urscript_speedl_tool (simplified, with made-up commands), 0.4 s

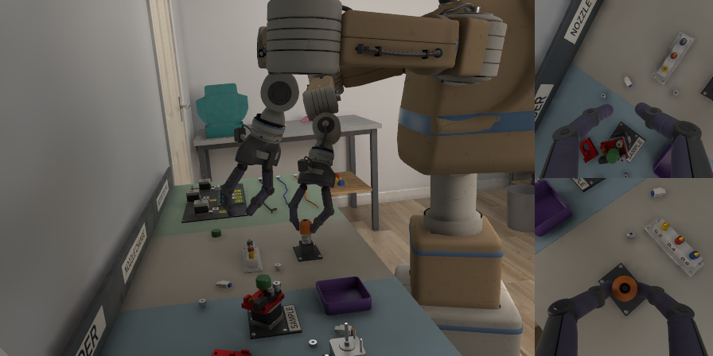R 61 359 933, -30 87 -40, -80 0 59, 21, tips 0 -19 144, 0 19 145. L -70 257 783, -38 92 9, 74 24 63, 27, tips 0 22 146, 0 -21 147. Base. Camera 426, -2 25 97, 100 8 0

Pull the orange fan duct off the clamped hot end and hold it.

right: speedl(in_tool([0.009, 0.002, -0.014, 0.00, 0.00, 0.00]), a=5)
right: rq_move(242)
right: set_thumb([0.000, 0.003, -0.002])
right: set_index([0.000, -0.003, -0.001])
left: speedl(in_tool([0.000, 0.000, 0.000, 0.00, 0.00, 0.00]), a=5)
left: rq_move(200)
left: set_thumb([0.000, 0.000, 0.000])
left: set_index([0.000, 0.000, 0.000])
set_base([0.000, 0.000, 0.000])
